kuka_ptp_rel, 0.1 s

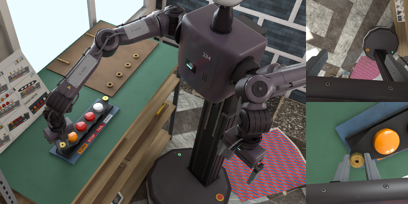R joints 89 12 -124 39 -66 25 -149, 645 -209 80, 0 0 -100, -100 -4 0, 26. L joints 14 138 2 120 -78 50 120, 340 383 408, 0 0 -100, 0 -100 0, 110. Torso joints 826. Base. Camera 889 632 1247, -44 -51 -74, -79 61 5

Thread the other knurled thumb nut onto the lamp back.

R: PTP_REL {A1 0.14, A2 0.09, A3 0.05, A4 0.18, A5 -0.09, A6 -0.04, A7 0.03}
R: GRIP(20.2)
